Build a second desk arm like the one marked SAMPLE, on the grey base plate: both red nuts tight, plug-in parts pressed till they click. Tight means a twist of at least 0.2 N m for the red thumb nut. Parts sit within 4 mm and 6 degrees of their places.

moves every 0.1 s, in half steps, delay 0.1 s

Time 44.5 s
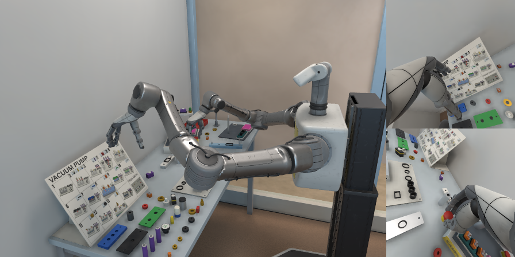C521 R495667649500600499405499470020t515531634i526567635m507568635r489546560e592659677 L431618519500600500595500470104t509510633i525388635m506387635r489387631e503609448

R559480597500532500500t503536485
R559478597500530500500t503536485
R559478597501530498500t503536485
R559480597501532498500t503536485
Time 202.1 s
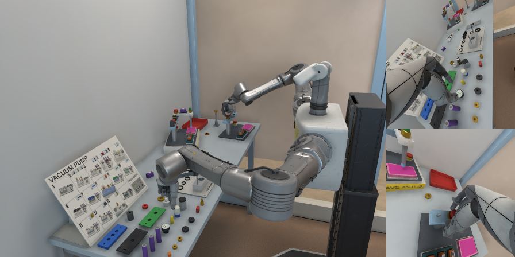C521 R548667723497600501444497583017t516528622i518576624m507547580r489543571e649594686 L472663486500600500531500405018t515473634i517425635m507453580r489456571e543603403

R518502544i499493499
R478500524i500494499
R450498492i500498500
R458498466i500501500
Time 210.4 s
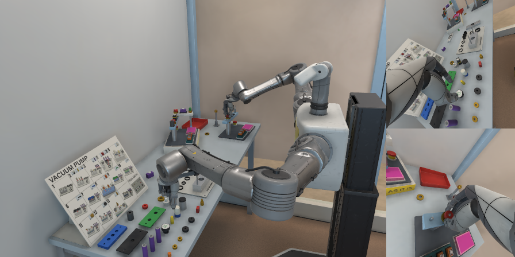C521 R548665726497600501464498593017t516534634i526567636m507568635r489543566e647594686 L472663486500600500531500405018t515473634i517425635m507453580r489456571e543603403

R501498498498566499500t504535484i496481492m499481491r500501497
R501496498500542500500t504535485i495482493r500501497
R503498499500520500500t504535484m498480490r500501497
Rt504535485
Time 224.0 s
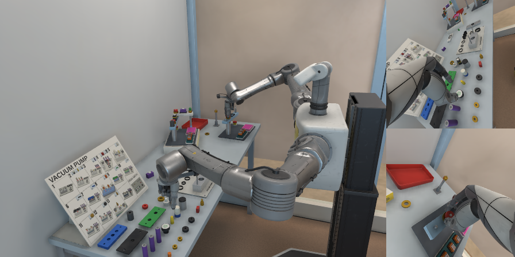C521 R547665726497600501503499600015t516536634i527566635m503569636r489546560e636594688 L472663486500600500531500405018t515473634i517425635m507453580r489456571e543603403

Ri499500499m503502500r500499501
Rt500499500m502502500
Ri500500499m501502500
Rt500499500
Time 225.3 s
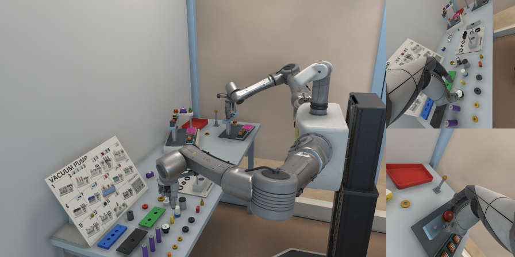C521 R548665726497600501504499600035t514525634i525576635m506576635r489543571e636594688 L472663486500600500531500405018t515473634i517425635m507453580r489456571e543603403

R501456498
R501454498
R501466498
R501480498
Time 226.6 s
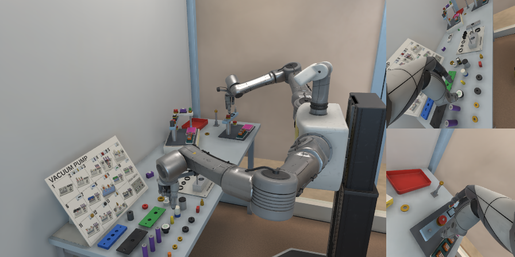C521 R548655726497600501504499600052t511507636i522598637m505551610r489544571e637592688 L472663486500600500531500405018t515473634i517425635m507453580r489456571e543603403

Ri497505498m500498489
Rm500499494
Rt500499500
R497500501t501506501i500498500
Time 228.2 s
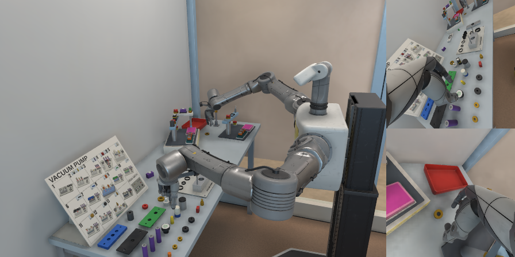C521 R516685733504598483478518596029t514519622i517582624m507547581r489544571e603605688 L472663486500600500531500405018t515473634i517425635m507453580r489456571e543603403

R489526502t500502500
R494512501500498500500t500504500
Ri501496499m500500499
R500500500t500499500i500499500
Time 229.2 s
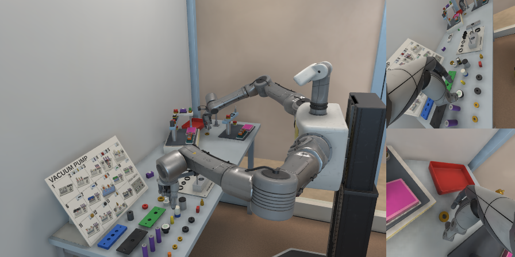C521 R513691733505598482476518595024t515522622i517578623m507547580r489544571e598609687 L472663486500600500531500405018t515473634i517425635m507453580r489456571e543603403

R498524496
R499534497e483516496
R501534498e482512495
R503522499e488510496
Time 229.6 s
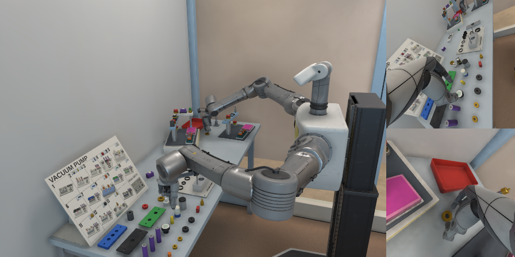C521 R512695733505598482476518595024t515523622i517578623m507547580r489544571e597611687 L472663486500600500531500405018t515473634i517425635m507453580r489456571e543603403

R501510498e494512498
R503504499e496512499
Re497506498
R503502499500502500500
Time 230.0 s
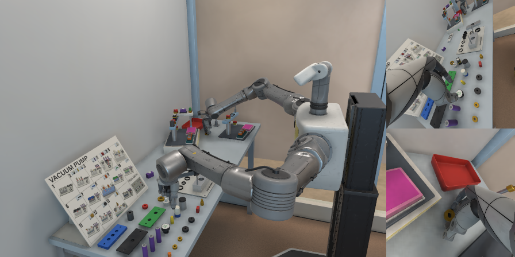C521 R512699733504598482476518595024t515523622i517578623m507547580r489544571e596613687 L472663486500600500531500405018t515473634i517425635m507453580r489456571e543603403

hold
Ri499501501
R502502497
Rt501503500i500498501
Rt501505500i501496501
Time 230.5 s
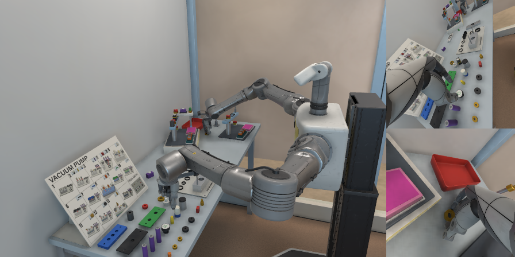C521 R512699733504598483476518596023t515523622i517578623m507547580r489544571e596613687 L472663486500600500531500405018t515473634i517425635m507453580r489456571e543603403

Rt501505500
Rt501505500i501496501
Rt501505500i500496501
Rt501505500i500496501
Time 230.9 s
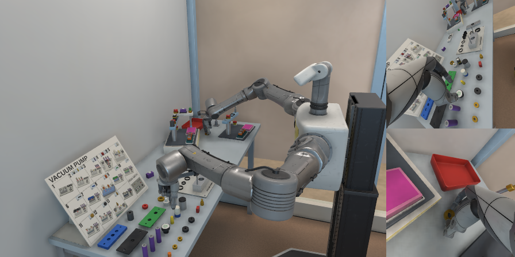C521 R512699733504598483477518596015t516529622i518573623m507547580r489544571e596613687 L472663486500600500531500405018t515473634i517425635m507453580r489456571e543603403

Rt501505500i500495500
Rt500502499i500498499
Rt501505498i501495498m500500498r500500498
Rt501509497i502491497m500500496r500500497
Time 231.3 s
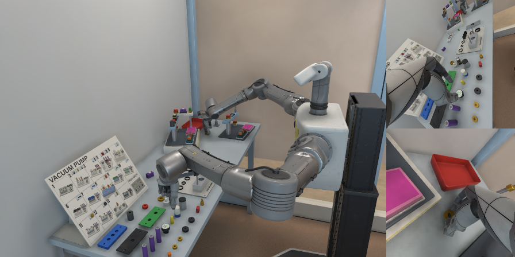C521 R512699733504598483477518596012t516531622i518571623m507547580r489544571e596613687 L472663486500600500531500405018t515473634i517425635m507453580r489456571e543603403

R503494499t501510497r500500497
R503482499t501510497i501491497m500500497r500500497
R514462505500504500500t501511497m500500497r500500497
R534442511500512500500t501511497m500500497r500500497
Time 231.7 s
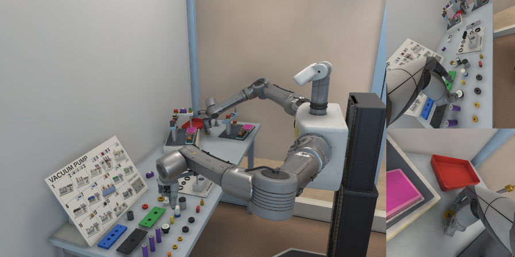C521 R513697733504598482477518596011t516531622i518570623m507547575r489544567e596612687 L472663486500600500531500405018t515473634i517425635m507453580r489456571e543603403

R554430520500520500500t501511497m500500497r500500497
R568426528500528500500t501511496m500500497r500501497
R576422531500530500500e550460505
R579422530500532500500t501511496m500500497r500501497e549458503
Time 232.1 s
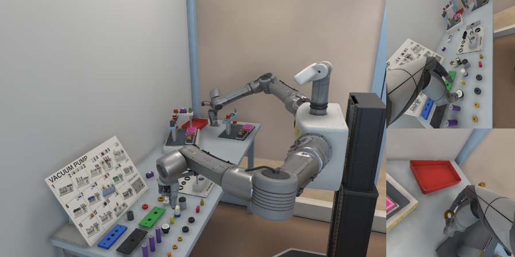C521 R524684738501598482492518598011t516531623i518570623m507547571r489544563e605605689 L472663486500600500531500405018t515473634i517425635m507453580r489456571e543603403

R580422532498532499500
R579422533498532499500
R579422533498532499500t501511496m500501499r500502499
R579422530500532500500
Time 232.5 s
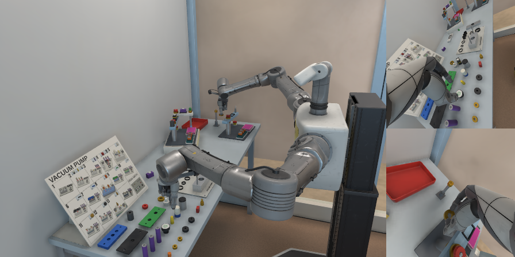C521 R540668745496598482515518597011t516531623i518570623m507547569r489545561e617598689 L472663486500600500531500405018t515473634i517425635m507453580r489456571e543603403

R579426530501532498500
R576436531499530497500
R568458528498528499500
R559484524498524499500
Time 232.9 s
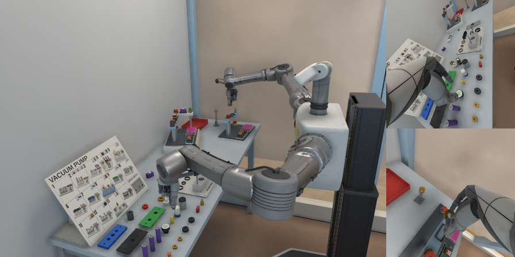C521 R555654751493598484536518592012t516531623i518570623m507548568r489547560e627594689 L472663486500600500531500405018t515473634i517425635m507453580r489456571e543603403

R543502515501516498500
R521510508
R507510500
hold
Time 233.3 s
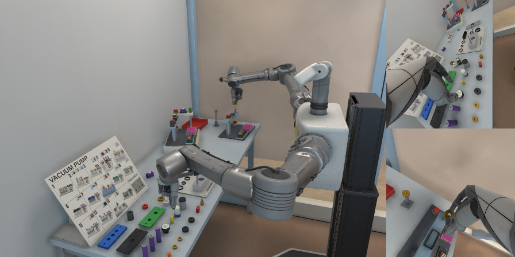C521 R562655754491598485544518588012t516531623i518570623m507548568r489547560e630593688 L472663486500600500531500405018t515473634i517425635m507453580r489456571e543603403

R501500498
R501498498
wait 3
R505502496496502502500
R508506496494502505500
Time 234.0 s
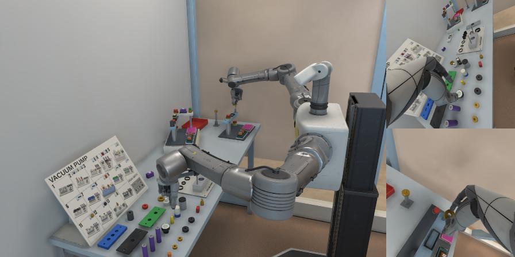C521 R562655754492598485544517588012t516531623i518570623m507548568r489547560e630594689 L472663486500600500531500405018t515473634i517425635m507453580r489456571e543603403

R509508497
R507510497
R502516497
R501520498
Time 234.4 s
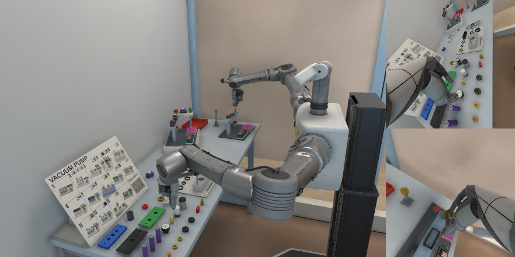C521 R563658754489598482544521587012t516531623i518570623m507548568r489547560e632594689 L472663486500600500531500405018t515473634i517425635m507453580r489456571e543603403

R501518498
R501514498
R501512498
R501516498
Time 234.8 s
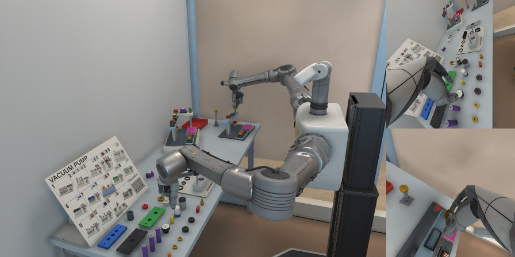C521 R563662754489598482545521587012t516531623i518570623m507548568r489547560e631595689 L472663486500600500531500405018t515473634i517425635m507453580r489456571e543603403

R501524498
R502530497
R502526497
R501518498e490500500
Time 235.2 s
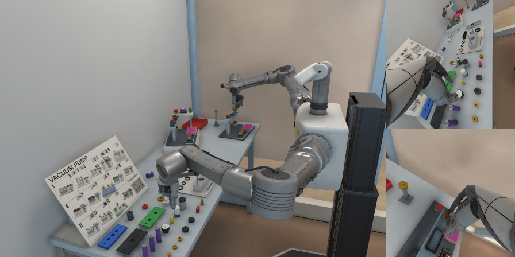C521 R563667754489598482545521587012t516531623i518570623m507548568r489547560e631596689 L472663486500600500531500405018t515473634i517425635m507453580r489456571e543603403

hold
R501500498
hold
Rt501511496i501492498m500501499
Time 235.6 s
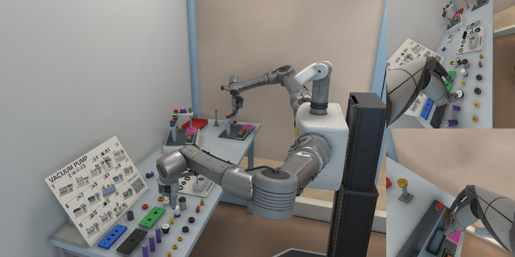C521 R563669754489598482545521587012t516531623i518570623m507548568r489547560e630596689 L472663486500600500531500405018t515473634i517425635m507453580r489456571e543603403

Rt501509497i501494499m500501500
Rt500503499i500498499m501500500
Rt500499500i500501500m500499501
Rm500499500
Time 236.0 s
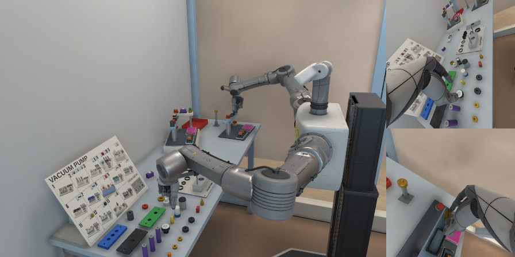C521 R563669754489598482545521587012t516531623i518570623m507548568r489547560e630596689 L472663486500600500531500405018t515473634i517425635m507453580r489456571e543603403

Rt500499500i500501500
Rt500498500i500502500
Rt499496500i499504501
Rt499494500i499507501m500500502r500499503
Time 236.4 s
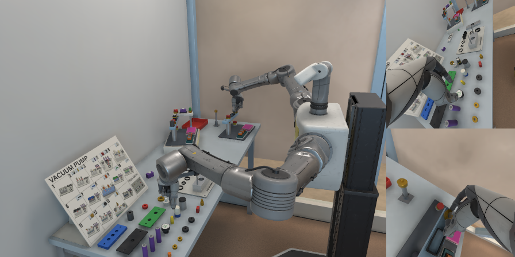C521 R563670754489598482544521587014t516530623i518571622m507548568r489547560e630596689 L472663486500600500531500405018t515473634i517425635m507453580r489456571e543603403

Ri498509502m500500506r500497506
Ri499509502m500499507r500497507
R501496498i500501501m500499509r500498507
R502486497i500498500
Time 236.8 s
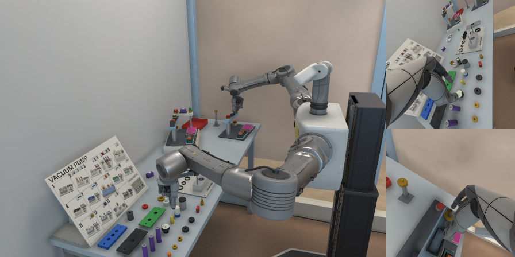C521 R563670754489598482544521587024t515524623i517581624m507547574r489544567e630596689 L472663486500600500531500405018t515473634i517425635m507453580r489456571e543603403

R502472497m500500504r500500503
R503450499
R503434499i500499500r500500501
R501434498t500501500
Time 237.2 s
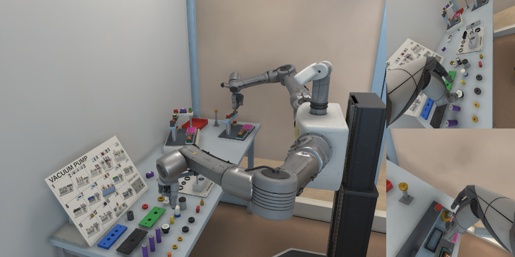C521 R563663754489598482545521587023t515524623i517578624m507547580r489543571e631595689 L472663486500600500531500405018t515473634i517425635m507453580r489456571e543603403

R499444497
R501458498
R501474498
R501486498
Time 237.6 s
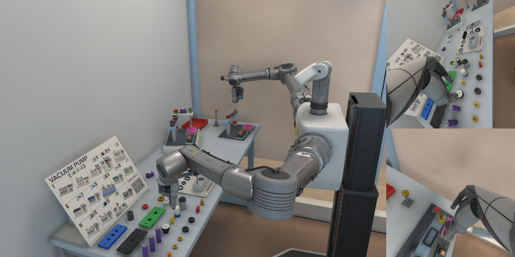C521 R563653754489598482544521587021t515524623i517577624m507547580r489543571e632593688 L472663486500600500531500405018t515473634i517425635m507453580r489456571e543603403

hold
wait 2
Rt500499500i500501501m500500501
Rt498494506i501509508m499501513
Rt496482511i503522512m498510534
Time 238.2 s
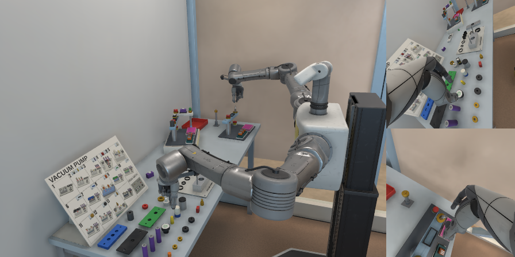C521 R563651754489598482545521587022t515524623i517578625m507547581r489543571e632593688 L472663486500600500531500405018t515473634i517425635m507453580r489456571e543603403

Rt494472510i507529509m499541550
Rt495474504i507520503m500556540
Ri505508500m502548519
Ri503505499m502528502
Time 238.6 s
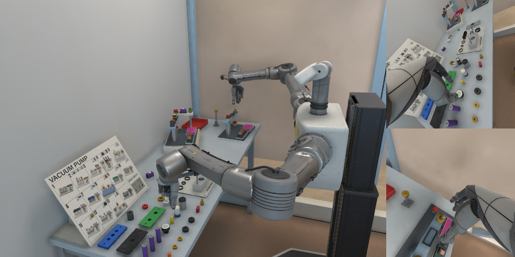C521 R563652754489598482545521587081t510497634i523608636m505582632r489543571e632593688 L472663486500600500531500405018t515473634i517425635m507453580r489456571e543603403

Rt500497500m501514500
Rt500498500
Rm500503500
R499496494500498500500t501506501i500498500m500494500
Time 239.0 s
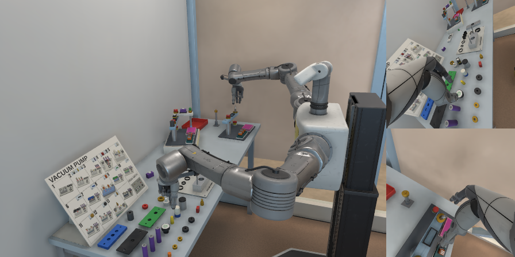C521 R563652754489598482544521587104t509490633i526611635m507613636r489543571e632593688 L472663486500600500531500405018t515473634i517425635m507453580r489456571e543603403

R490490486500494500500t501509501i500494500m500490500
R477482470500490500500t502511500i500492500m500488500
R461474451501488498500t502510500i500493499m500489500
R446472433503482499500t502509500i500493499m500489500
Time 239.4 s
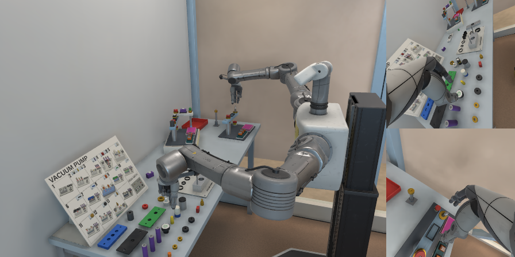C521 R560649750490598482540521589085t510501634i526603636m507601635r489543571e632592688 L472663486500600500531500405018t515473634i517425635m507453580r489456571e543603403

R436474424503474499500t502509500i500492500m500489500e483486496
R432482419503468499500t502510500i500490500m500489500
R429488416504466501500t502510500i500490500m500489500
R430494415503466502500t501509500i500489500m500495500
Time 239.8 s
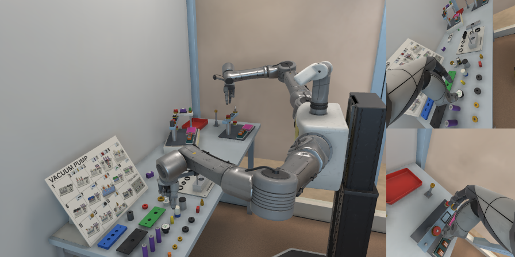C521 R546645734495598483522518596061t512513634i525592636m507587636r489543571e629590688 L472663486500600500531500405018t515473634i517425635m507453580r489456571e543603403

R428496414502468501500t500503500i500495500m500496500
R427496413502470501500t500502500i500495500
R427496413502470501500i500499500m500497500e453490494
R428494414503468502500t500507499i500496499m500496499r500500498
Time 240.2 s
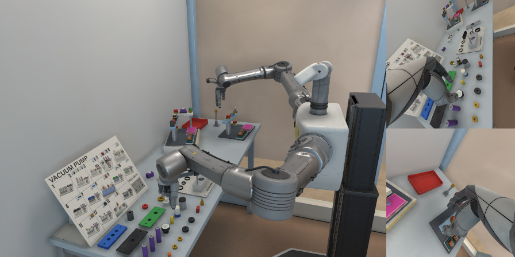C521 R530645716498599485500515599048t513518634i525583636m507582635r489543571e623590687 L472663486500600500531500405018t515473634i517425635m507453580r489456571e543603403

R428494414503468502500t500501500i500499500m500501500r500500501
R430496415503470502500i500499500m500502500r500500501
R428496414503470499500
R428496414503470499500t500499500e435494484
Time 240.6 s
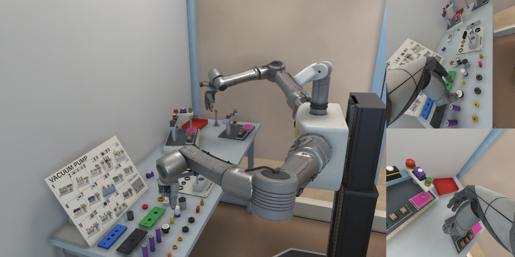C521 R515644698500599488477512597045t514520634i525582635m507582635r489543571e613588686 L472663486500600500531500405018t515473634i517425635m507453580r489456571e543603403

R428496414503468502500e439492482
R428494414503468502500e436494480
R430494415503468502500e433498478
R430496415503470502500e431500474
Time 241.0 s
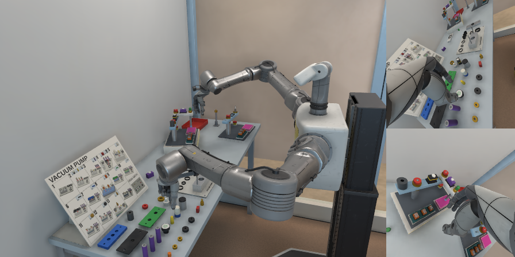C521 R499643681503600491456509589046t514520634i525582635m507582635r489543571e600587682 L472663486500600500531500405018t515473634i517425635m507453580r489456571e543603403

R428496414503470502500e430502471
R430494415503470502500e430502468
R432496416503468502500e432506468
R434506420503468502500e434510466
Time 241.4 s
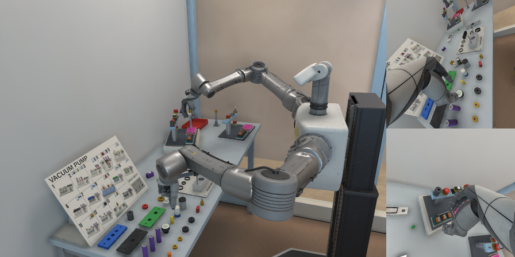C521 R484643663504600494437507577046t514520634i525582635m507582635r489543571e586586677 L472663486500600500531500405018t515473634i517425635m507453580r489456571e543603403

R437522422502472504500e435514464
R441544430502476504500
R449566437502478504500
R454580444499480504500
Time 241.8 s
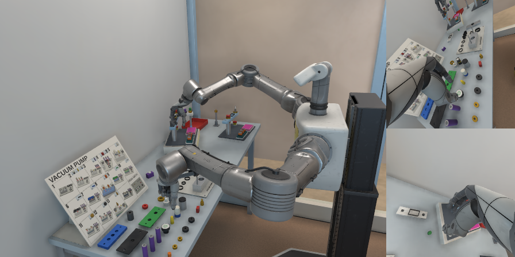C521 R470649647504600498423505564046t514520634i525582635m507582635r489543571e573589669 L472663485500600500531500405018t515473634i517425635m507453580r489456571e543603403

R456584448499480504500
R456584448499480504500
R456586445502480504500e451552466
R457584446502480504500
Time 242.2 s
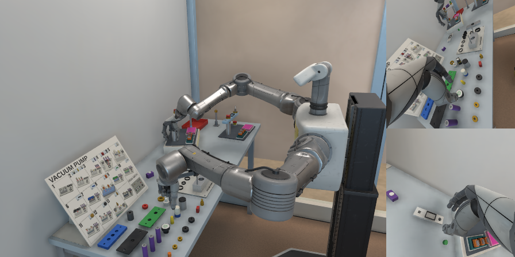C521 R460666635503600498414503551046t514520634i525582635m507582635r489543571e562599664 L472663485500600500531500405018t515473634i517425635m507453580r489456571e543603403

R459578450499482504500
R465568459499484504500
R473556469501486503500
R482540477501490503500
